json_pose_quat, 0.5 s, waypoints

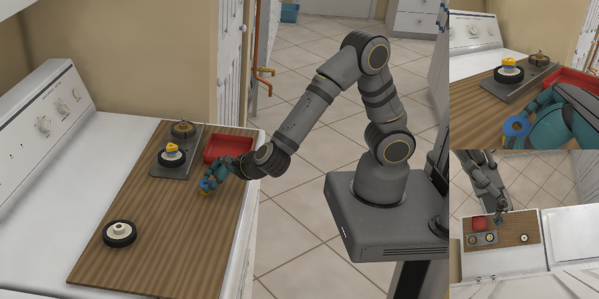R 517 28 40, 65 3 -76, 6 -100 2, 18, tips 13 18 104, 13 60 106, 6 37 54. Camera 571 1026 782, -8 -84 -54, -100 8 2
{"arm": {"position": [0.517, 0.028, 0.040], "rotation": [0.002, -0.938, -0.034, -0.345], "gripper": 0.018, "thumb": [0.013, 0.018, 0.104], "index": [0.013, 0.060, 0.106], "middle": [0.006, 0.037, 0.054]}}

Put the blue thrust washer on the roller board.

{"arm": {"position": [0.521, 0.028, 0.026], "rotation": [0.003, -0.937, -0.036, -0.348], "gripper": 0.003, "thumb": [0.013, 0.025, 0.103], "index": [0.014, 0.052, 0.104], "middle": [0.006, 0.037, 0.055]}}
